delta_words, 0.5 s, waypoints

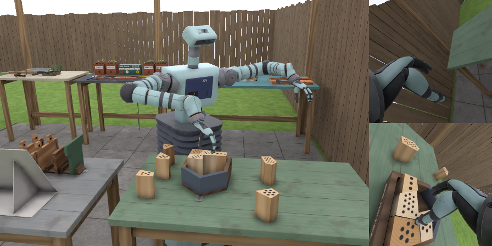R 87 523 1290, -5 100 -4, 65 0 -76, 70, tips 12 -2 105, 18 80 106, 3 82 105. L 635 419 1694, 14 97 -22, -49 26 83, 68, tips 13 1 105, 18 -79 106, 3 -79 105. Base. Camera 1491, 0 30 95, 100 2 0

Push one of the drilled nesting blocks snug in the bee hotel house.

R right 51 down 3 away 11 tipaway 6 cw 40 tipright 18 open 2t501500500i500501500m500500500 L right 0 tipaway 0 open 1i500500500m500500500 B500500500
